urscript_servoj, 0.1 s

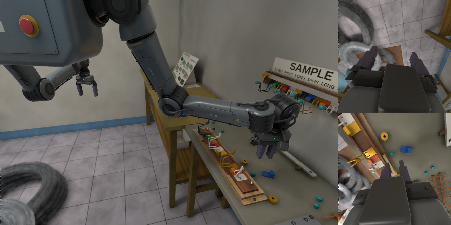R joints 12 17 107 85 -42 -102 -72, 69 -716 945, 15 -2 -99, 11 -99 3, 26. L joints 14 -4 7 89 -24 -104 17, 505 239 957, 0 0 -100, 0 -100 0, 94. Torso joints 592. Base. Camera -493 -440 1387, 88 13 -46, 15 -99 0
servoj([0.2106, 0.2894, 1.8755, 1.4884, -0.7311, -1.7824, -1.2634]) # right
rq_move(183) # right
servoj([0.2437, -0.0704, 0.1308, 1.5606, -0.4195, -1.8148, 0.2983]) # left
rq_move(0) # left
set_torso([0.592])
set_base([0.000, 0.000, 0.0000])

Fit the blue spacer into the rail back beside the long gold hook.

servoj([0.1348, 0.3785, 1.8282, 1.2772, -0.5961, -1.6367, -1.1175]) # right
servoj([0.2440, -0.0693, 0.1307, 1.5606, -0.4196, -1.8149, 0.2982]) # left
set_base([0.000, 0.000, 0.0003])
